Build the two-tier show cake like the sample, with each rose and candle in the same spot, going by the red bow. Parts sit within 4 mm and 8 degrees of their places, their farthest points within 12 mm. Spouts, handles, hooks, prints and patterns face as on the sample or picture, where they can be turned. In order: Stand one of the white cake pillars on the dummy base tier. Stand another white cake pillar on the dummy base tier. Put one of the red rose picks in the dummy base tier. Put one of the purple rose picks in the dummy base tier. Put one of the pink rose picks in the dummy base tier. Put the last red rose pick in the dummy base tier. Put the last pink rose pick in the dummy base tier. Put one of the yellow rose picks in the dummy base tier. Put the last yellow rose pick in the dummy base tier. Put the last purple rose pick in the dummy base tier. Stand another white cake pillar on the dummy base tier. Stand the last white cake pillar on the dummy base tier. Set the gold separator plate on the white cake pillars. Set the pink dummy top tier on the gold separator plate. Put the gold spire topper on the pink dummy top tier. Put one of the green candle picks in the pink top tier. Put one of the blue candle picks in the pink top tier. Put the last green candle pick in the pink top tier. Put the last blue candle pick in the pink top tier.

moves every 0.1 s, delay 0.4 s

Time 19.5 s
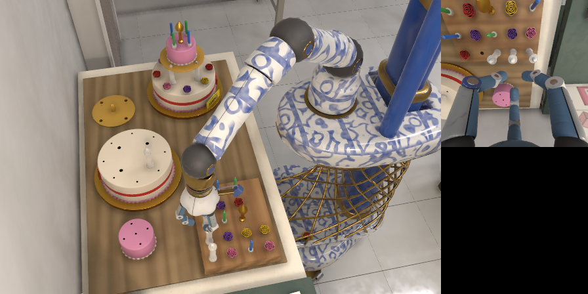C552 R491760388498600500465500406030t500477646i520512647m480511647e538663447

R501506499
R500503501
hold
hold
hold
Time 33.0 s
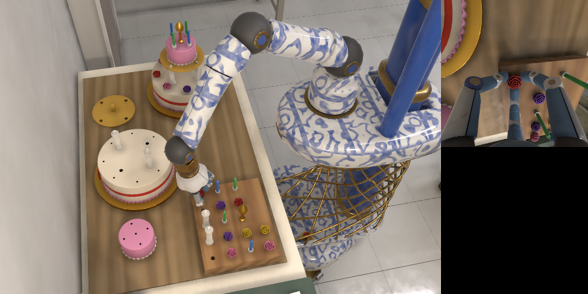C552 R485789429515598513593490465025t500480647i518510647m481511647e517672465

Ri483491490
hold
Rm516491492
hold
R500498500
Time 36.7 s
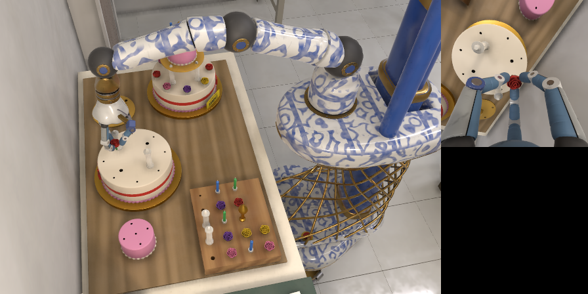C552 R426751445495598482402491481021t500482646i516509646m483510646e509681475

R493522501500514501500
R497517500500506500500
R499511501
R499507501
R500502499
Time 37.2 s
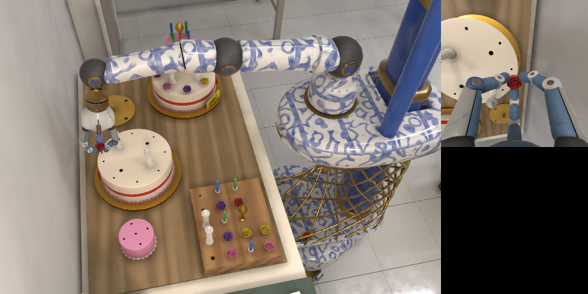C552 R415762448486598488406491533021t500482646i516509646m483510646e502700475

hold
hold
hold
hold
R501503500500502500500
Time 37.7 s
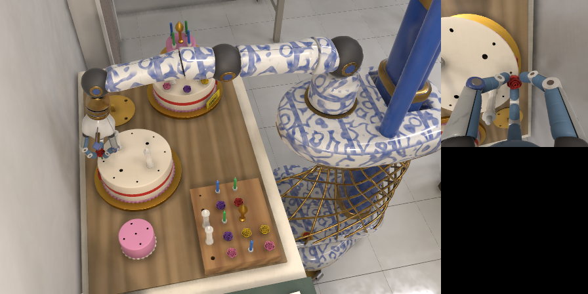C552 R414768448486598489408491538021t500482646i516509646m483510646e502704475

R502507500500503500500
R501508500501502500500
R500508501
R500510500
R501512500
R500513500
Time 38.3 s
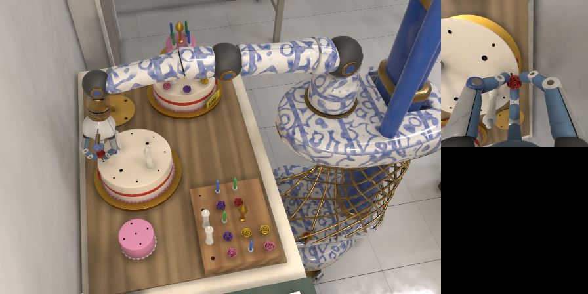C552 R414769448486598489409491540021t500482646i516509646m483510646e502702474

R500512500
R500509501
hold
hold
R500501500t500505498i491496496m509496496
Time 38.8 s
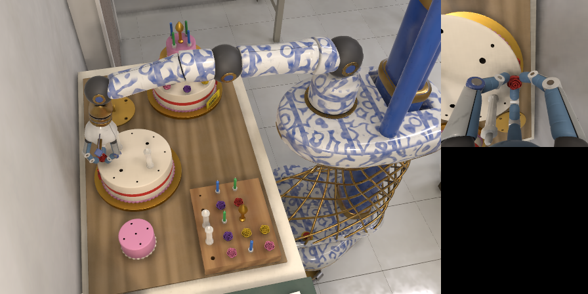C552 R414774448485598490409490540021t500483646i516509646m483510646e502704474

R500500500t500501500i499500500m501500500
Rt500499500i501500500m499500500
R499500500t500499500i501501500m499501500
Rt500498500i501501500m499501500
Rt500498500i502501500m498501500
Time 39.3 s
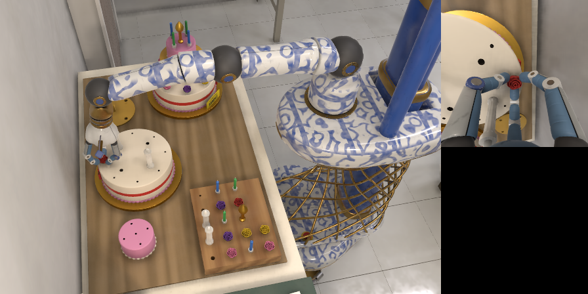C552 R414776448485598490409491540021t500482646i516509646m483510646e502704474

Rt500495500i505503500m496503500
Rt500494500m495503500
Rt500493501
R501496500
R501487500t500496501m498501501
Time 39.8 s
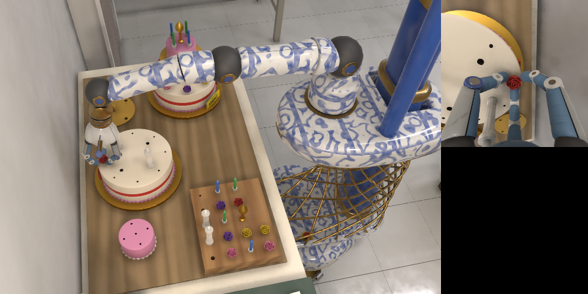C552 R414775448485598490409491540027t500479646i519511647m480511646e502704474

R502474499500501500500t500499500m501499500
R507459497500503500500t500502500m501499500
R518453493500505499500
R535458487501507497500e528439481
R548470483502509497500
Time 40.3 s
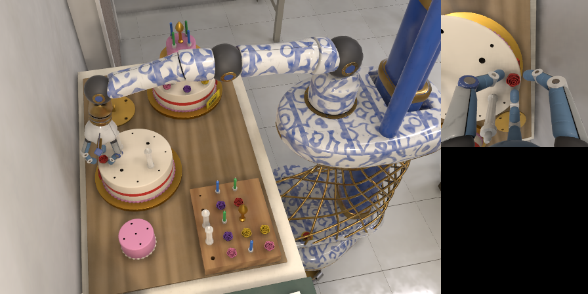C552 R414773448485598490409491540039t500472647i522513647m476514646e502702474

R555485480502510497500
R559497479502511496500
R560503478502511495500
R560505478502511495500
R560506478501512495500
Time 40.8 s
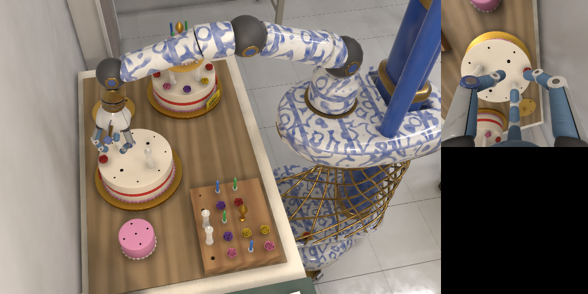C552 R431752443487599493414492551037t500474647i523513647m477513646e514676467

R560506478501512496500
R559506479501512496500
R559507479501511495500
R558509479501510495500
R554513480501509496500
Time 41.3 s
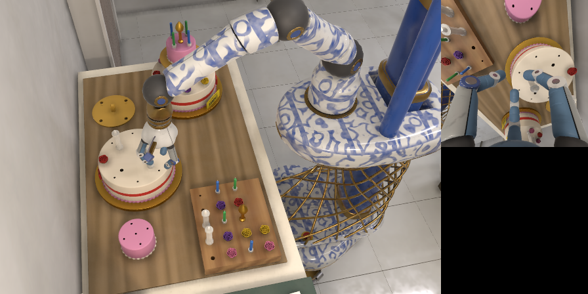C552 R460753433492600497425496566037t500474647i523513647m477513646e535656458

R544517484501507497500
R531518489500505498500
R517517494
R508514497500501499500
R502510499
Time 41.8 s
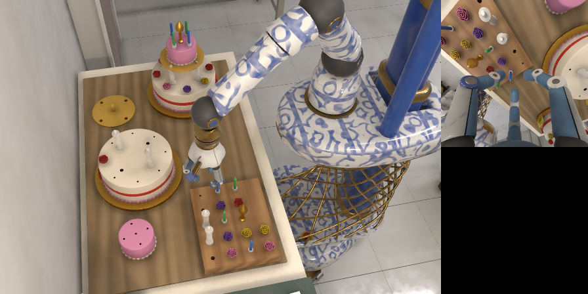C552 R491758423497600499440499580037t500474647i523513647m477513646e552648454

R500506500
hold
hold
hold
hold
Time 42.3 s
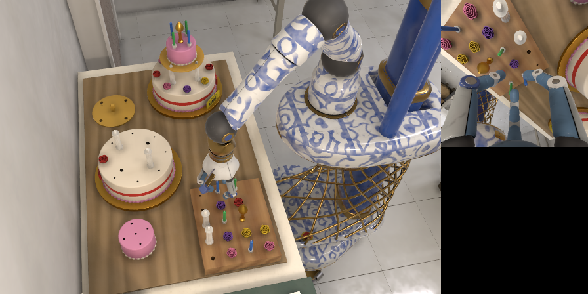C552 R501767419499600500444500583037t500474647i523513647m477513646e554650451

hold
R501507500
R501516501
R500526501
R500533500
R500535500500499500500
R500532500
R500524500
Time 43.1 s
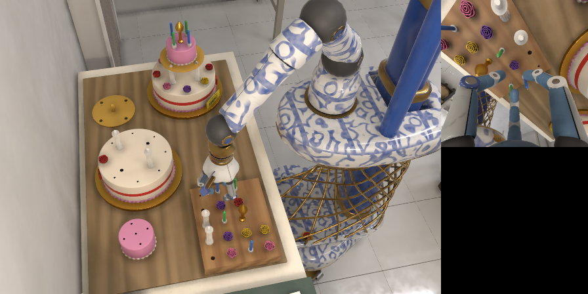C552 R501770420499600500444500583037t500474647i523513647m477513646e552651449

R500515500
R500507500
hold
hold
hold
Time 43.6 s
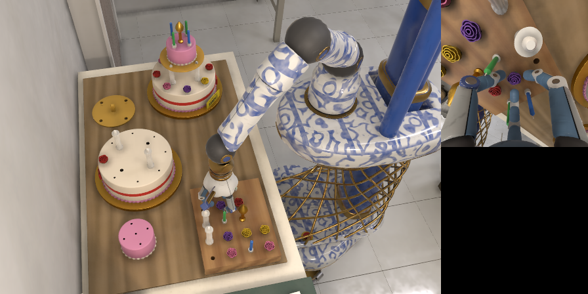C552 R501786420500600500443499582037t500474647i523513647m477513646e545660444

Rt500505500i496497500m504498500
hold
Rt500505500i495497500m504498500
Rt500505500i495497500m504498500
Rt500505500i495497500m504498500
Rt500505500i495497500m504497500
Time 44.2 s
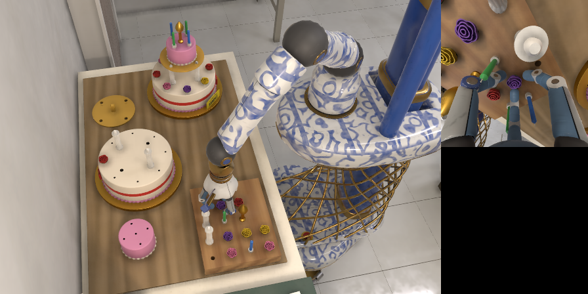C552 R501789420499600500443500582032t500476647i521512647m479512646e544661443

Rt500503498i495497497m504497498
Rt500508496i489494494m510494495
Rt500513493i484491490m516491491
Ri484491491m516491491
hold
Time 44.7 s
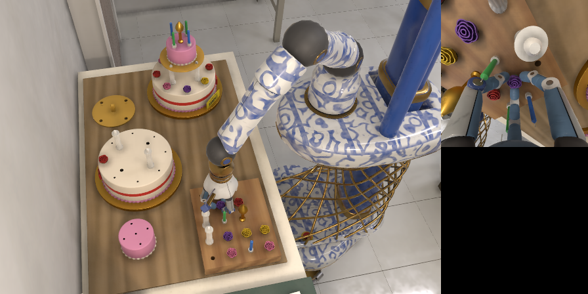C552 R501789420499600500443500582023t500482648i516509648m482511647e544661443

hold
R500490501
R500480501500499500500
R497472501500491500500
R492470502500483500500
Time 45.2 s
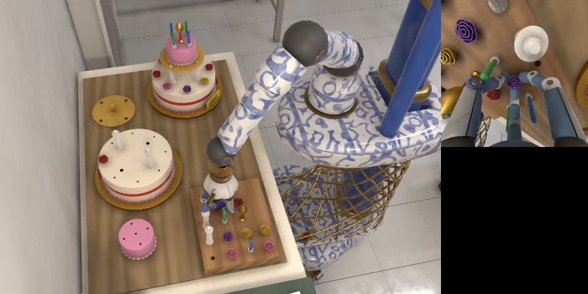C552 R501789420499600500443500582020t500482646i515509646m483510646e544661443

R486474503500476499500
R481481504500471499500
R479486504500470500500
R479489505500470500500
R479491505500470500500
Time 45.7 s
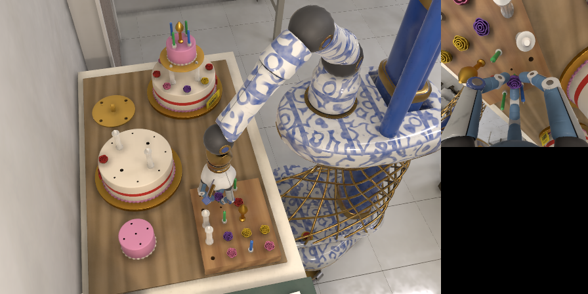C552 R498777420499600500430500571020t500482646i515509646m483510646e547655448

R479492504500470500500
R481493504500470500500
R481493504500469500500
R481494504500469500500
R481495504500470501500
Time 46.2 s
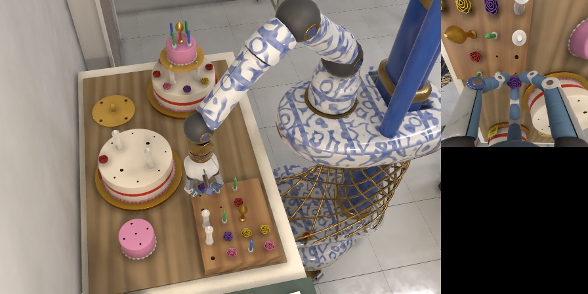C552 R487770422500600500402500522020t500482646i515509646m483510646e541655455

R482495504500470501500
R482494504500469500500
R481494504500469500500
R481495504500470500500
R482495504500470500500
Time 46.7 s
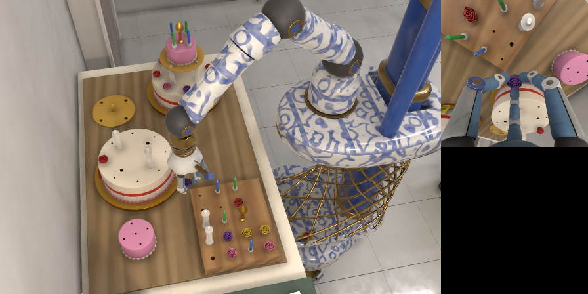C552 R477767424500600500406500466020t500482646i515509646m483510646e533657460

R482495504500469500500
R481494504500469501500
R480495504500470501500
R480495505500470500500
R480495505500470500500
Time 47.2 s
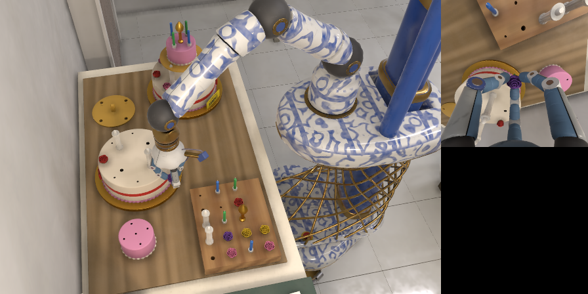C552 R467764426501600501440501420020t500482646i515508646m483510646e526661465

R479496504500469500500
R478497504500469501500
R476498505500470501500
R476500506500470500500
R477505506500472500500
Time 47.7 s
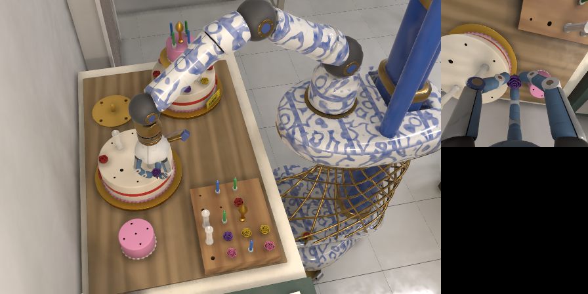C552 R456762429500600501493501400020t500482646i515508646m483510646e520666469

R480510504500476501500i484492491m514490491
R487512503500485501500
R494513501500494501500
R498510500
R500507500
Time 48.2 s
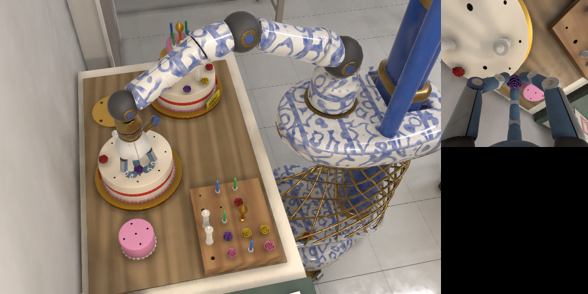C552 R444763431500600501546501411020t500482646i515508646m483510646e512677472

R500503500500500500500
hold
hold
hold
hold
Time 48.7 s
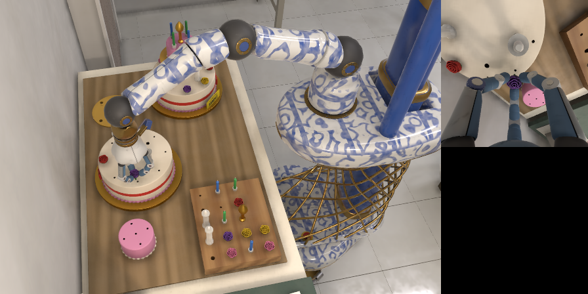C552 R441768431499600501555501416020t500482646i515509646m483510646e509682472

R501503500501501499500
R502505500502503498500
R502507500
R501507500501501500500m515491492
R501507501
R500508500
R500509500
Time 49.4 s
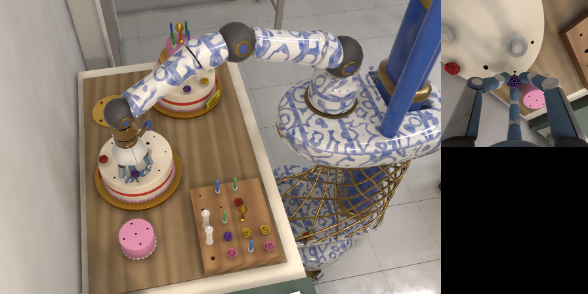C552 R441769431501600502553502415020t500482646i515509646m483510646e508684471

R500511500
R500512500
R500511500
R500507500
hold
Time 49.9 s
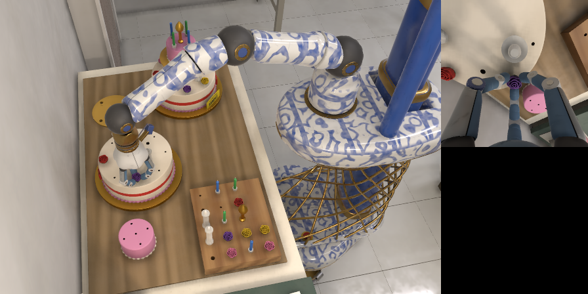C552 R442773432501600503552502415020t500483646i515509646m483510646e508686470

hold
R500502499t500506498i492495497m508496497
R500500499t500500501i499500500m500500501
R500500500t500499500i500501500m499500500
Rt500499499i501501499m499501499
Rt500499499i501501499m498501499
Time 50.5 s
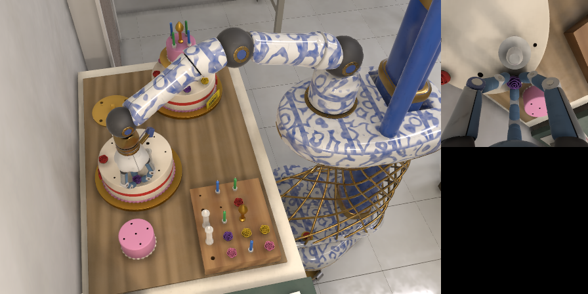C552 R442776432501600503552502415020t500482646i515509646m483510645e507687470

Rt500498500i502501500m498501500
Rt500494500i505503500m496503501
Rt500495500m497502501
R500494500
R501485500
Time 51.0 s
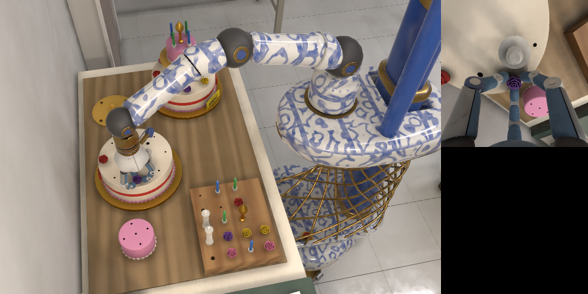C552 R442776432501600503552502415025t500480646i517510646m481511645e507687470

R511478495500499500500
R528476486500497499500
R543480478500495500500
R552489475500494500500
R555495474499493499500
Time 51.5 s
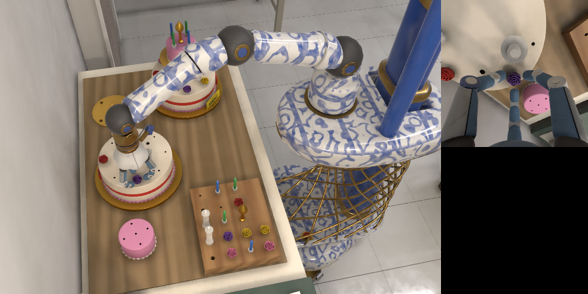C552 R442772431501600503552502415035t500474646i522513646m478513646e508686470

R556499473499493499500
R556500472500492499500
R556500472500492499500
R556500473499492500500e524483487
R557500473499492500500e524485486
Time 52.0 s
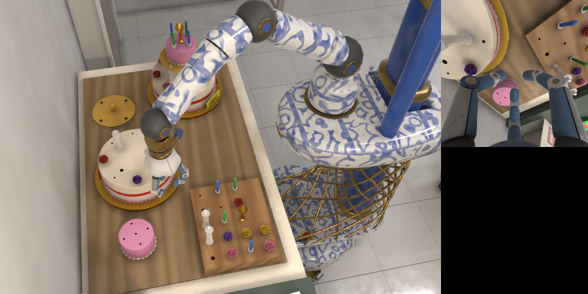C552 R464765421500600502560502420035t500474646i522513646m478513646e519667469

R557500473500492499500e522489487
R555501474500492499500
R555502473499493499500
R555502473499494499500
R550504476500494499500
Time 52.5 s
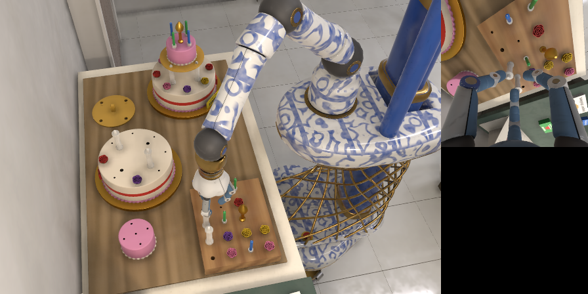C552 R498765405499600502572501430035t500474646i522513646m478513646e532656463

R542506480500495500500
R531509485
R519510491499499499500
R508509496
R503507499
